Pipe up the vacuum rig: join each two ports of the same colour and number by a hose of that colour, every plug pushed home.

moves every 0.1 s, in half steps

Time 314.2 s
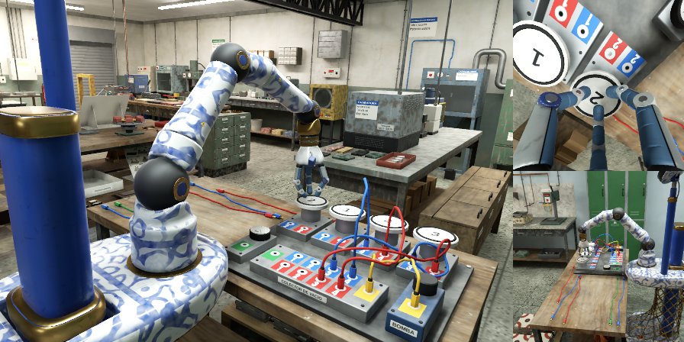C516 R545592527509599494417511555028t500478647i519511647m481511647e483497482

hold
hold
hold
B500503500
B500510500
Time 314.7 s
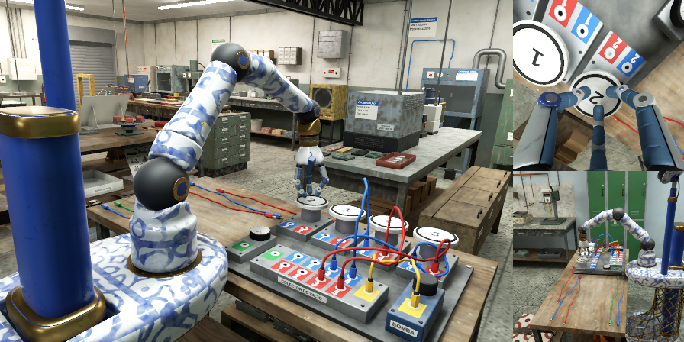C516 R545592527509599494417511555028t500478647i519511647m481511647e483497482

B500521500
B500531500
B500540499
B500546499
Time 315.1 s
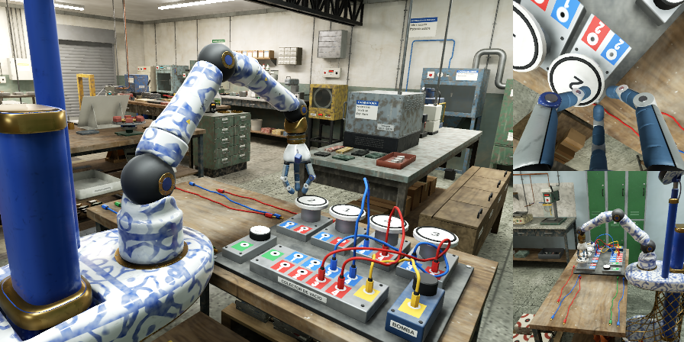C516 R534592536509599494417511555028t500478647i519511647m481511647e474497489

B499548500
B499547500
B500544500
B500538499
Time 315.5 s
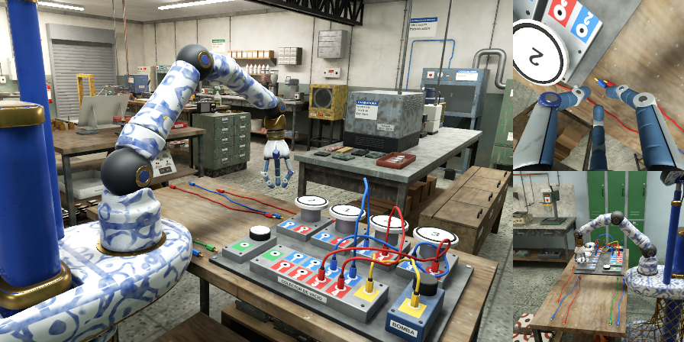C516 R519592549509599494417511555028t500478647i519511647m481511647e459497502

B500529500
B500519500
hold
hold
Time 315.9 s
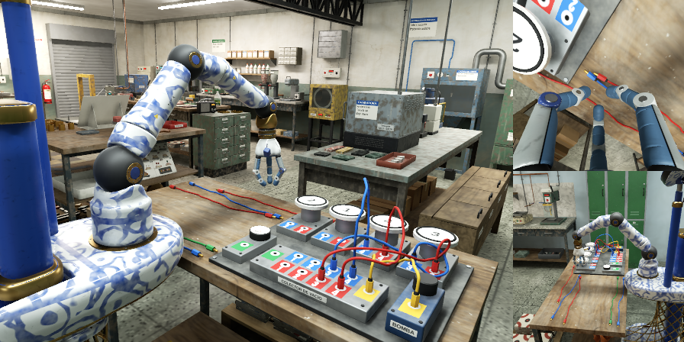C516 R514592553509599494417511555028t500478647i519511647m481511647e452497508

hold
hold
hold
hold
